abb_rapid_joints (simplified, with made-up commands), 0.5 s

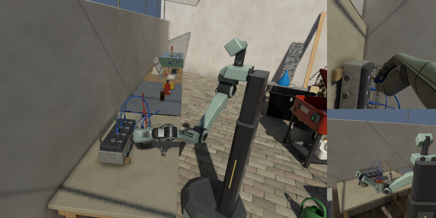R joints -83 46 75 -63 -81 -10, 394 661 223, 80 -34 -50, 47 87 17, 10, tips 19 40 149, 30 69 150, 8 69 150, -14 51 67. Torso joints 593. Base. Camera -307 1398 870, 51 -76 -40, -82 -57 4
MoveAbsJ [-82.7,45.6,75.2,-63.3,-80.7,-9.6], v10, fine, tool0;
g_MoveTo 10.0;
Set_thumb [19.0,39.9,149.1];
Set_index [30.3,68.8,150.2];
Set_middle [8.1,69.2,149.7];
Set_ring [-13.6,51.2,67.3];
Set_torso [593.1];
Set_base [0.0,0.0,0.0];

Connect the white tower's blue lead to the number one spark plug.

MoveAbsJ [-76.5,44.8,68.6,-68.7,-61.7,-19.7], v200, fine, tool0;
g_MoveTo 0.0;
Set_thumb [20.0,59.9,142.1];
Set_index [28.5,58.5,146.4];
Set_middle [7.0,60.2,145.7];
Set_ring [-13.6,51.2,67.2];
Set_base [-0.1,0.0,0.0];
